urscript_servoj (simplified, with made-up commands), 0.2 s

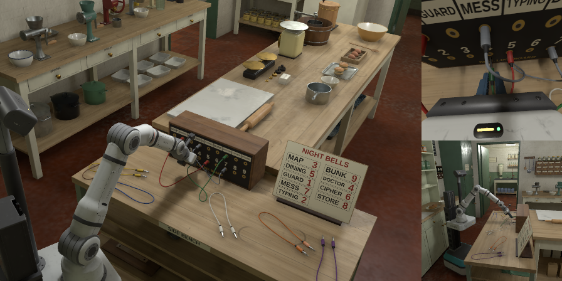R joints -21 34 94 -2 12 3, 726 259 78, 60 23 -77, 34 -94 -1, 13. Torso joints 390. Base. Camera -282 -1109 1297, 53 65 -54, 80 -60 6
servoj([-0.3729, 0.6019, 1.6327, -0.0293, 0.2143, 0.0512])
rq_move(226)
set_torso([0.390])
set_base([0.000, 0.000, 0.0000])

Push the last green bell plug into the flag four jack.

servoj([-0.3746, 0.6225, 1.5980, -0.0318, 0.2290, 0.0551])
rq_move(254)
